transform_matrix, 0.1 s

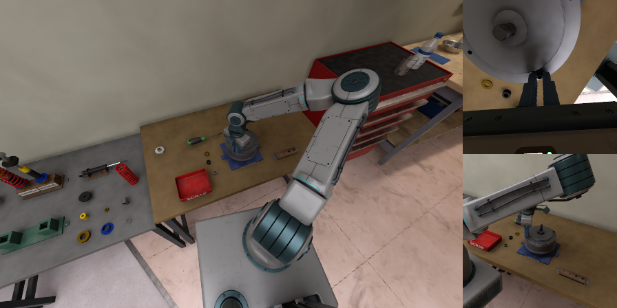R 469 8 115, -1 1 -100, -83 -56 0, 8. Base. Head -12 55. Camera -6 135 797, 55 -12 -82, -22 -98 0
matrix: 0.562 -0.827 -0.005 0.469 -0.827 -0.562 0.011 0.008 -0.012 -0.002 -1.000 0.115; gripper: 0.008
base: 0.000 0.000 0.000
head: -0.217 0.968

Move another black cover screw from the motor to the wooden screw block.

gripper: 0.000
head: -0.216 0.968
